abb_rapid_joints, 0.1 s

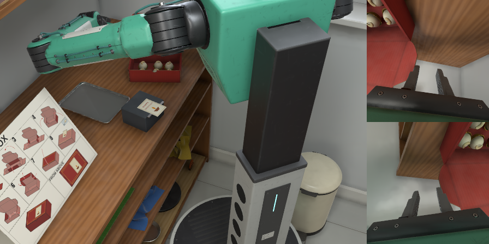R joints 68 23 -105 109 14 -85 107, 576 -42 975, 74 -5 -67, 9 100 3, 38. L joints 56 51 -76 84 85 -29 -18, 719 275 974, 54 -49 -69, 66 75 -2, 37. Torso joints 805. Base. Camera -883 567 1999, 68 -25 -69, -35 -94 -1
T_ROB_R: MoveAbsJ [67.6,23.1,-105.1,109.0,13.9,-84.8,107.0], vmax, fine, tool0;
T_ROB_R: g_MoveTo 37.8;
T_ROB_L: MoveAbsJ [56.2,51.3,-76.2,83.9,84.7,-29.3,-18.0], vmax, fine, tool0;
T_ROB_L: g_MoveTo 37.0;
Set_torso [805.5];
Set_base [0.0,0.0,0.0];

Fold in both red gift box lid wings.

T_ROB_R: MoveAbsJ [66.0,19.6,-103.7,107.1,14.6,-90.1,109.4], vmax, fine, tool0;
T_ROB_R: g_MoveTo 38.3;
T_ROB_L: MoveAbsJ [55.4,52.7,-77.3,89.0,70.8,-27.7,-0.7], vmax, fine, tool0;
T_ROB_L: g_MoveTo 37.7;
